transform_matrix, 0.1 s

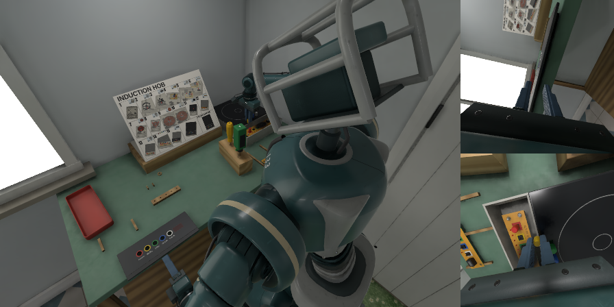R 539 -423 832, 0 1 -100, 99 -17 0, 13. L 312 299 749, 99 -17 0, 0 0 -100, 24. Base. Camera -60 383 1488, 50 -55 -67, -75 -66 -3
right matrix: 0.171 0.985 0.002 0.539 0.985 -0.171 0.013 -0.423 0.014 0.000 -1.000 0.832; gripper: 0.013
left matrix: -0.172 0.004 0.985 0.312 -0.985 -0.002 -0.172 0.299 0.001 -1.000 0.004 0.749; gripper: 0.024
base: 0.000 0.000 0.000

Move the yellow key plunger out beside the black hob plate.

right matrix: 0.171 0.985 0.008 0.562 0.985 -0.171 0.010 -0.428 0.012 0.006 -1.000 0.828; gripper: 0.000
left matrix: -0.172 0.004 0.985 0.312 -0.985 -0.002 -0.172 0.299 0.001 -1.000 0.004 0.750
